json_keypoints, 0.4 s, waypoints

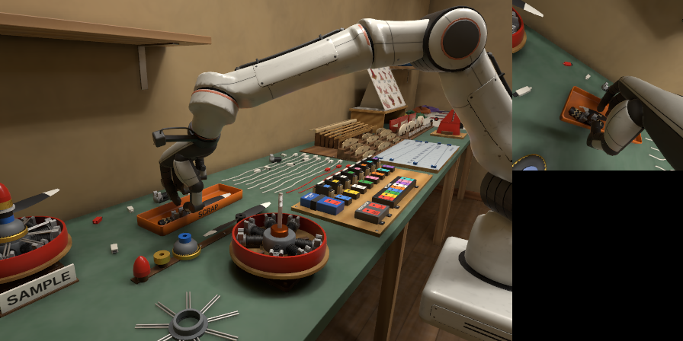R 672 369 23, -1 -6 -100, 98 -19 0, 14, tips 24 42 155, 25 92 157, 8 62 104, -15 59 89, -32 58 81. Base. Camera 111 821 334, 59 -76 -29, -79 -62 1
{"arm": {"points": [673.6, 375.4, 143.1, 655.5, 371.8, 23.4, 688.5, 365.4, 23.3], "thumb": [24.2, 41.9, 154.7], "index": [24.7, 91.7, 156.9], "middle": [8.5, 62.0, 103.6], "ring": [-14.5, 59.4, 89.3], "little": [-31.6, 57.9, 80.5]}, "base": [0.0, 0.0, 0.000]}

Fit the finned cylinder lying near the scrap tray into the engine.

{"arm": {"points": [702.5, 366.8, 189.6, 684.6, 362.2, 69.8, 718.1, 357.5, 69.8], "thumb": [24.3, 42.1, 154.7], "index": [24.7, 91.5, 156.8], "middle": [8.6, 61.8, 105.1], "ring": [-14.5, 58.4, 92.4], "little": [-30.4, 56.9, 82.4]}}
